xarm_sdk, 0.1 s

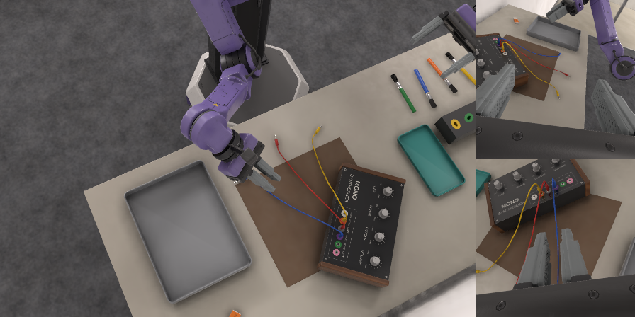R 612 -294 177, 62 47 -62, 56 -82 -7, 17. L 531 146 285, 11 -94 -31, -99 -14 7, 94. Camera 866 -533 1179, -31 18 -93, 44 90 3
right.set_servo_cartesian([611.6, -293.6, 176.8, -174.0, -51.2, 29.5])
right.set_gripper_position(154)
left.set_servo_cartesian([531.4, 146.1, 284.7, 167.3, -71.2, -70.0])
left.set_gripper_position(850)

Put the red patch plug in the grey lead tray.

right.set_servo_cartesian([659.1, -254.6, 167.7, -177.7, -45.2, 38.3])
right.set_gripper_position(91)
left.set_servo_cartesian([531.4, 146.1, 284.9, 167.3, -71.2, -70.0])
